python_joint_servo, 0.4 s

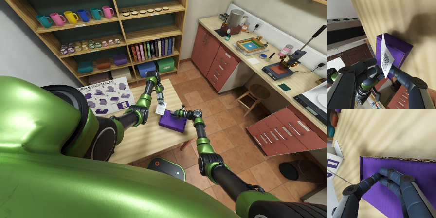R joints -19 16 60 79 -69 68, 534 118 885, 13 57 -81, 18 -82 -55, 0, tips 0 -10 145, 12 4 147, -12 1 145. L joints 11 31 61 19 -94 -169, 563 229 976, -58 -48 -66, 73 6 -68, 23, tips 0 21 145, 12 -19 146, -12 -19 147. Torso joints 758. Base. Camera 97 26 1747, 46 19 -87, 38 -93 0
right.servo_j([-0.340, 0.276, 1.047, 1.371, -1.198, 1.184])
right.gripper.move(0.000)
right.move_thumb(0.000, -0.010, 0.145)
right.move_index(0.012, 0.004, 0.147)
right.move_middle(-0.012, 0.001, 0.145)
left.servo_j([0.195, 0.540, 1.071, 0.334, -1.646, -2.945])
left.gripper.move(0.023)
left.move_thumb(0.000, 0.021, 0.145)
left.move_index(0.012, -0.019, 0.146)
left.move_middle(-0.012, -0.019, 0.147)
torso.move(0.758)
base.move(0.000, 0.000, 0.000)

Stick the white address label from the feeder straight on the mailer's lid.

right.servo_j([-0.342, 0.281, 1.024, 1.375, -1.192, 1.168])
right.move_thumb(0.000, -0.007, 0.145)
right.move_index(0.012, 0.002, 0.146)
right.move_middle(-0.012, 0.003, 0.146)
left.servo_j([0.195, 0.543, 1.065, 0.335, -1.644, -2.946])
left.gripper.move(0.022)
left.move_thumb(0.000, 0.021, 0.146)
